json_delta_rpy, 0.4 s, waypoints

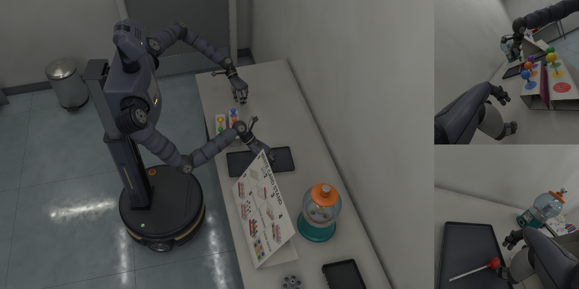R 635 -128 831, 18 -6 -98, 82 -55 19, 42, tips 15 18 125, 24 75 125, 6 75 125, -9 40 66, -21 39 59. L 500 272 833, 11 -38 -92, -58 72 -37, 42, tips 15 -18 124, 23 -76 125, 7 -75 125, -10 -40 66, -21 -39 59. Base. Camera 539 -1342 2453, -7 63 -78, 100 4 -6

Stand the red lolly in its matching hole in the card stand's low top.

{"right": {"position": {"x": -0.4, "y": 0.3, "z": -40.3}, "grip": 0.36, "thumb": {"thumb_x": 0.6, "thumb_y": 4.0, "thumb_z": 0.0}, "index": {"index_x": -0.6, "index_y": -3.3, "index_z": 0.0}, "middle": {"middle_x": 0.0, "middle_y": -3.3, "middle_z": 0.0}, "ring": {"ring_x": -0.7, "ring_y": 0.0, "ring_z": 0.0}, "little": {"little_x": -0.2, "little_y": 0.7, "little_z": 0.4}}, "left": {"position": {"x": 0.0, "y": 0.0, "z": -0.1}, "thumb": {"thumb_x": 0.0, "thumb_y": 0.1, "thumb_z": 0.0}, "index": {"index_x": 0.0, "index_y": -0.9, "index_z": -0.1}, "ring": {"ring_x": 0.0, "ring_y": 0.0, "ring_z": -0.1}, "little": {"little_x": 0.3, "little_y": 0.5, "little_z": -0.3}}}
